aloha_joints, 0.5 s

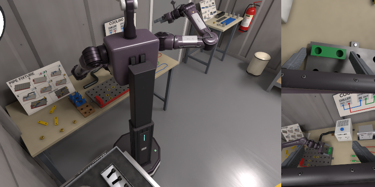R joints 87 125 -60 123 -50 50 -78, 375 -381 566, 62 61 -50, 51 -79 -33, 110. L joints 40 21 -72 72 -38 -18 -139, 501 -53 47, 21 -53 -82, -93 -37 0, 100. Torso joints 934. Base. Camera -818 340 1126, 64 -31 -70, -42 -91 0
[0.703, 0.361, -1.251, 1.252, -0.666, -0.312, -2.422, 0.91, 1.516, 2.180, -1.039, 2.152, -0.873, 0.875, -1.359, 1.00, 0.934, 0.000, 0.000, 0.000]

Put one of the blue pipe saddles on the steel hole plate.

[0.518, 0.692, -1.135, 1.727, -0.585, -0.598, -2.119, 0.91, 1.514, 2.178, -1.038, 2.148, -0.874, 0.876, -1.361, 1.00, 0.933, 0.000, 0.000, 0.000]
